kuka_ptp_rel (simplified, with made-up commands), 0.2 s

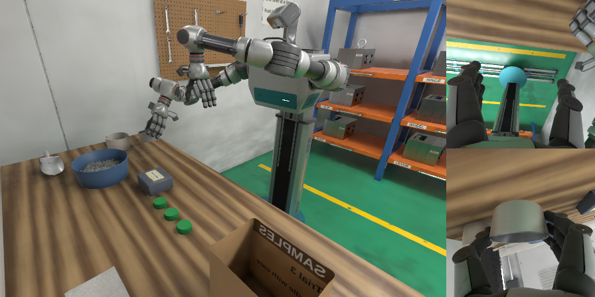R joints 48 44 -35 97 -132 77 132, 684 -282 91, 61 11 -78, 11 97 22, 88, tips 0 -56 145, 23 46 147, 0 49 146, -23 46 147. L joints 103 0 -85 60 -81 101 -28, 553 -75 262, 0 0 -100, 0 -100 0, 126, tips 0 76 145, 23 -74 147, 0 -74 147, -23 -74 147. Torso joints 688. Base. Camera 1134 692 481, -62 -66 -42, -73 68 1

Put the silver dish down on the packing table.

R: PTP_REL {A1 -0.10, A2 -0.22, A3 -3.36, A4 1.28, A5 -5.41, A6 -0.28, A7 -2.74}
R: GRIP(73.0)
